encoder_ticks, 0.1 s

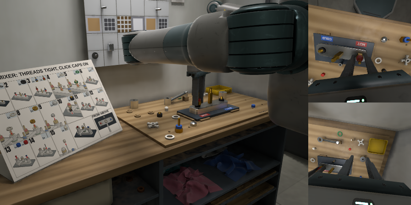R joints 94 33 -80 61 -93 102 -156, 758 -327 209, 0 0 -100, 5 -100 0, 49. L joints 84 5 -87 87 -96 92 102, 585 -85 74, 0 0 -100, -35 94 0, 36. Torso joints 655. Base. Camera -225 639 398, 81 -50 -29, -53 -85 0
3117,2427,1139,2738,987,3210,275,49,3006,2105,1055,3034,955,3092,3209,36,655,0,0,2048

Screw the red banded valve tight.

3117,2427,1139,2738,987,3210,275,49,3005,2104,1058,3032,953,3095,3277,36,655,0,0,2048
